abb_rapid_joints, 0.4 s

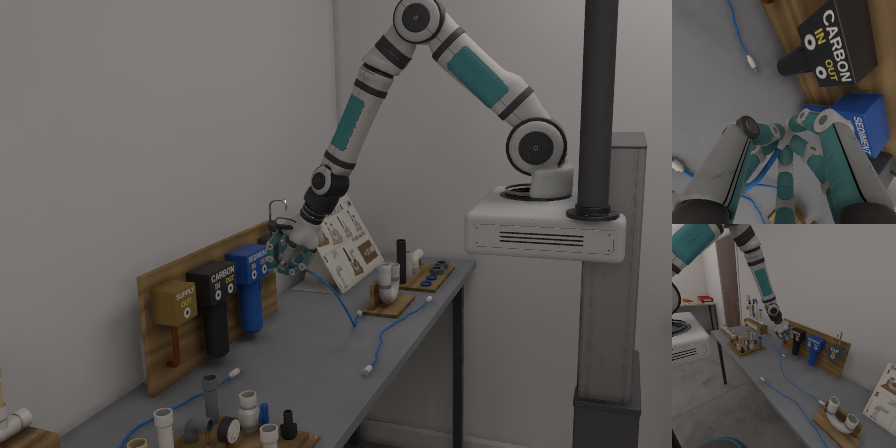R joints -5 36 118 29 -7 58, 645 42 257, 53 -1 -85, 12 -99 8, 9, tips 0 -12 144, 22 -8 146, 7 11 145, -6 11 144, -12 -5 145. Torso joints 937. Base. Camera -102 1436 711, 39 -90 -22, -92 -39 -4
MoveAbsJ [-5.4,35.9,117.9,28.6,-6.7,57.6], vmax, fine, tool0;
g_MoveTo 9.0;
Set_thumb [0.0,-12.2,144.4];
Set_index [21.6,-7.6,145.7];
Set_middle [6.9,10.5,145.3];
Set_ring [-5.8,11.4,143.9];
Set_little [-11.6,-4.9,144.5];
Set_torso [936.9];
Set_base [0.0,0.0,0.0];

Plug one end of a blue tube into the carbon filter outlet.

MoveAbsJ [-10.0,47.1,110.3,36.8,-19.8,71.7], vmax, fine, tool0;
g_MoveTo 33.5;
Set_thumb [0.0,17.9,119.4];
Set_index [-19.4,6.4,108.7];
Set_middle [-18.1,-24.5,102.3];
Set_ring [16.2,-22.6,105.0];
Set_little [27.4,9.1,103.6];
